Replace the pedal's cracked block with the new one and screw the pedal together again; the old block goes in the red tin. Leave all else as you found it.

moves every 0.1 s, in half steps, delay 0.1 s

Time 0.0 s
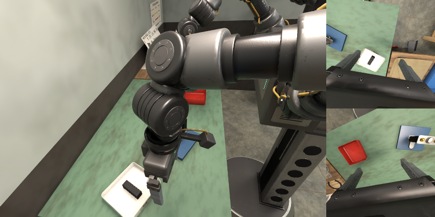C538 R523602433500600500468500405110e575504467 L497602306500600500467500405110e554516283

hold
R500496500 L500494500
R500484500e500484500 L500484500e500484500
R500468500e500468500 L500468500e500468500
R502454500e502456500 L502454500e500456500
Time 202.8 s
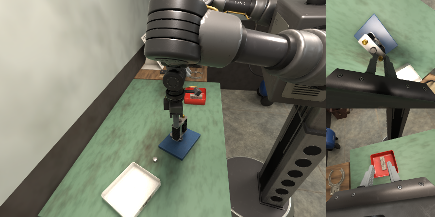C538 R532619475563577487479500402036e546530487 L507626379500600500498500400017e505523328

L500500500500496500500
L502500500500460500500
L502498500500412500500
L502498500500384500500
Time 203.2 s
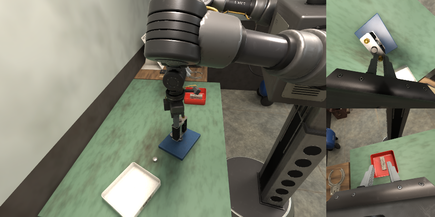C538 R532619475563577487479500402036e546530487 L507626379500600500517500401017e505523328

L500498500500378500500e499504496
L500498500500374500500
L500498500500374500500
L502500500500374500500e499506496
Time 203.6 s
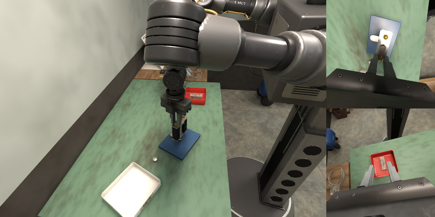C538 R532619475563577487479500402036e546530487 L507626379500600500586500449017e505524327

L500500500500376500500
L500500500500376500500
L500500500500376500500e499506496
L500500500500376500500
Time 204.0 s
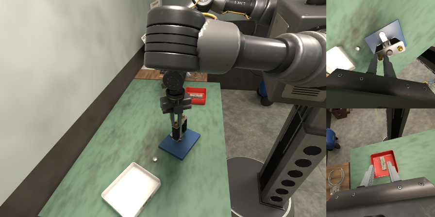C538 R532619475563577487479500402036e546530487 L507626379500600500595500532017e504526326

L500498500500376500500
L500498500500374500500e499506496
L500500500500374500500
L500500500500376500500
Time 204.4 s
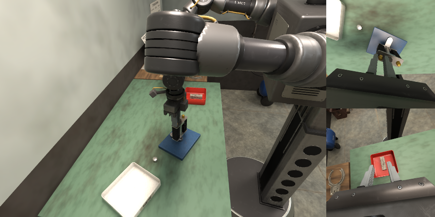C538 R532619475563577487479500402036e546530487 L507625379500600500536500593017e504528325

L502500500500376500500e500504500
L500500500500376500500
L500500500500376500500
L500500500500376500500
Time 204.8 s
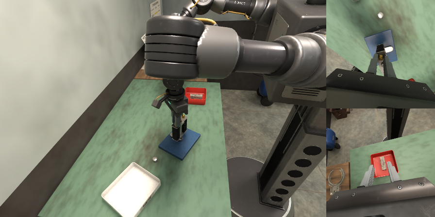C538 R532619475563577487479500402036e546530487 L507626379500600500452500588017e504529325

L500500500500374500500e500504502
L500500500500374500500
L500500500500376500500
L502502500500376500500
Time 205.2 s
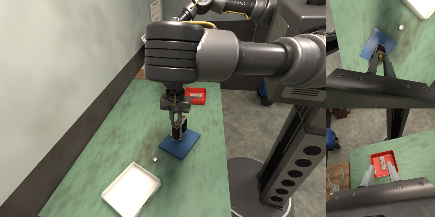C538 R532619475563577487479500402036e546530487 L507625379500600500402500519017e504530324

L500502500500378500500e498506498
L500502500500414498500
L500500500500462498500
hold
